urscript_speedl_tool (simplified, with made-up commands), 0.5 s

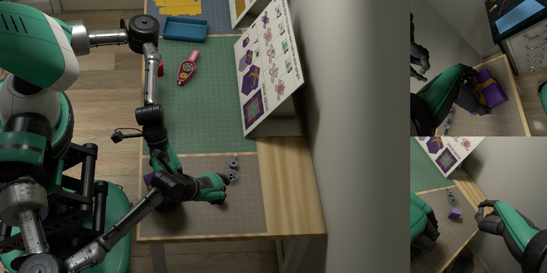R 24 1205 664, 7 100 6, 88 -8 46, 0, tips 33 78 94, 29 110 121, 5 40 64, -10 37 59, -22 37 55. L -108 1277 747, 2 100 2, -37 -1 93, 87, tips 15 5 124, 21 -98 126, 3 -97 126, -12 -96 121, -28 -94 107. Base. Camera 2154, 1 81 58, 100 -1 0

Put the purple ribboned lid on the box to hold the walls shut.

right: speedl(in_tool([0.000, 0.000, 0.000, 0.00, 0.00, 0.00]), a=5)
right: rq_move(255)
right: set_thumb([0.000, 0.000, 0.000])
right: set_index([0.000, 0.000, 0.000])
right: set_middle([0.000, 0.000, 0.000])
right: set_ring([0.000, 0.000, 0.000])
right: set_little([0.000, 0.000, 0.000])
left: speedl(in_tool([0.000, 0.000, 0.000, 0.00, 0.00, 0.00]), a=5)
left: rq_move(10)
left: set_thumb([0.002, 0.025, -0.003])
left: set_index([0.000, -0.013, -0.002])
left: set_middle([0.000, -0.013, 0.001])
left: set_ring([0.000, -0.012, 0.000])
left: set_little([0.000, -0.005, -0.003])
set_base([0.000, 0.000, 0.000])
